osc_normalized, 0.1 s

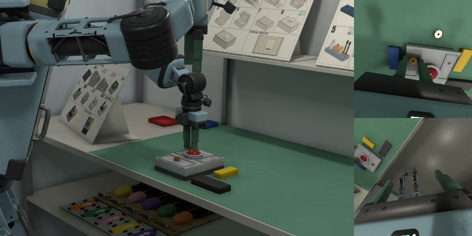R 445 -168 1172, 0 0 -100, 0 -100 0, 110. L 521 262 839, 1 1 -100, 48 -88 -1, 27. Base. Camera 214 -1504 1362, 14 96 -23, 99 -14 2

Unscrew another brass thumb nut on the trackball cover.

[0.000, 0.000, 0.000, 0.000, 0.000, 0.000, -1.00, 0.000, 0.000, 0.000, 0.002, 0.004, -0.360, 0.50, 0.000, 0.000, 0.000]
